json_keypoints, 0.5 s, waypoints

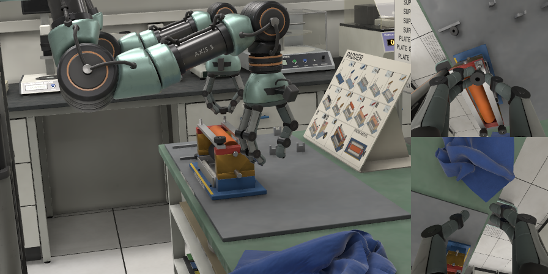R 421 -340 1016, 0 0 -100, -93 -36 0, 36, tips 0 -27 145, 12 26 147, -12 26 147. L 469 221 995, -2 1 -100, 93 -38 -2, 17, tips 0 16 145, 12 -16 146, -12 -19 146. Base. Camera 84 -1488 1332, 19 96 -23, 98 -20 -5
{"right": {"points": [420.5, -339.3, 1135.7, 446.6, -329.6, 1015.6, 394.4, -350.1, 1015.7], "thumb": [0.0, -27.1, 145.2], "index": [11.5, 25.8, 146.6], "middle": [-11.5, 26.4, 146.9]}, "left": {"points": [471.4, 219.9, 1115.2, 486.0, 213.8, 994.9, 452.2, 227.6, 995.6], "thumb": [0.0, 16.0, 144.6], "index": [11.5, -16.4, 146.3], "middle": [-11.5, -18.9, 146.3]}, "base": [0.0, 0.0, 0.000]}

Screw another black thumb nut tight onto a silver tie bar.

{"right": {"points": [421.0, -338.8, 1135.6, 447.1, -329.1, 1015.5, 394.8, -349.6, 1015.7], "thumb": [0.0, -26.5, 145.1], "index": [11.5, 25.7, 146.7], "middle": [-11.5, 26.3, 146.9]}, "left": {"points": [478.2, 229.8, 1106.6, 484.4, 226.0, 986.3, 464.3, 234.1, 987.0], "thumb": [0.0, -7.3, 132.8], "index": [11.5, 2.7, 138.1], "middle": [-11.5, 2.0, 137.4]}, "base": [0.0, 0.1, 0.000]}
